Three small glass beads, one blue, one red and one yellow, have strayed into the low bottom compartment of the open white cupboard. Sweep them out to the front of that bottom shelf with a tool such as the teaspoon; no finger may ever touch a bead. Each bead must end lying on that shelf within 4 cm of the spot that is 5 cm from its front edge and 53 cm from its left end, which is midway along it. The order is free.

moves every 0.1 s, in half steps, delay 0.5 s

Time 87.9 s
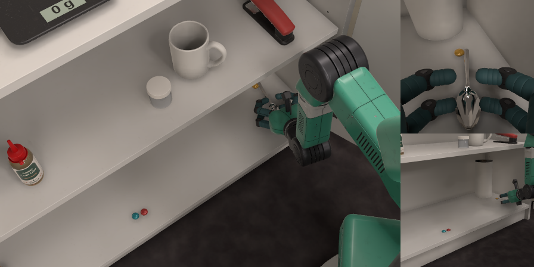C559 R533809458469547583593499536019t518482629i518516629m482521630r482480630e554704405

R476500490500476500500
R472500486500476500500
R464500477500474500500
R459500468498476501500
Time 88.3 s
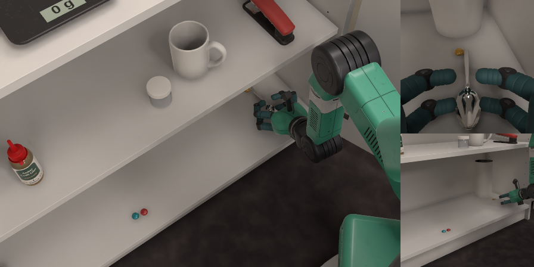C559 R530809456455547576586500551019t518482629i518516629m482521630r482480630e559704408

R454500459498478501500
R454500455500480500500
R455500452501484502500
R456500451500486500500
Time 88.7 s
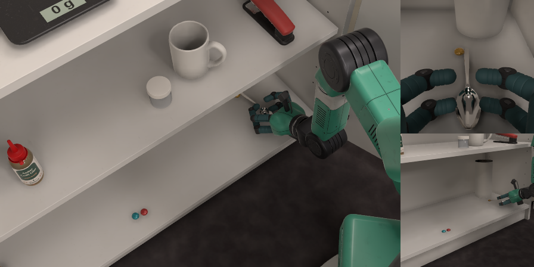C559 R524809454443547568576499565019t518482629i518516629m482521630r482480630e561704409

R464500456500488500500
R472498463500492500500
R484500479
R493500492500498500500
